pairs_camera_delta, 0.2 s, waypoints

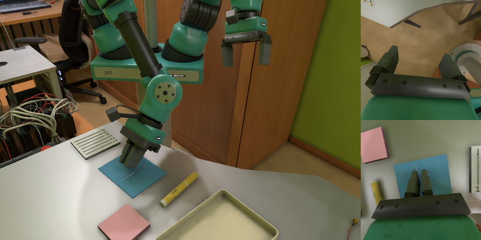R -126 100 683, -46 89 5, -71 -40 58, 8. L 170 -154 730, 2 99 14, -75 -8 66, 94. Camera 504, 1 -83 -56

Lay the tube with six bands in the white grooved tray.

R: position x=+4 y=+14 z=-4 rotation rx=-0.5 ry=-0.5 rz=-0.4 grip=+1 | L: position x=+0 y=+0 z=+0
